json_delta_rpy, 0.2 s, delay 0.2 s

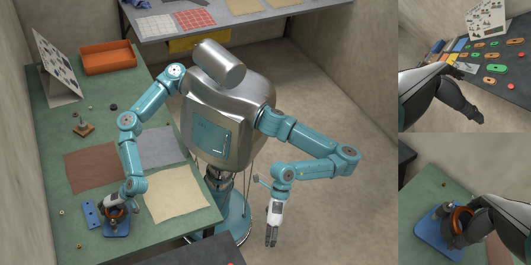R 598 -161 83, -5 -6 -100, 59 -81 2, 83, tips 16 -3 125, 22 94 126, 4 95 126. L 402 430 282, 0 0 -100, -88 -47 0, 96, tips 15 12 123, 21 -106 124, 4 -106 125. Base. Camera 1127 581 1512, -57 -37 -73, -57 82 3

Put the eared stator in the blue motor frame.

{"right": {"position": {"x": 0.4, "y": -0.5, "z": -5.6}, "grip": 0.71}}
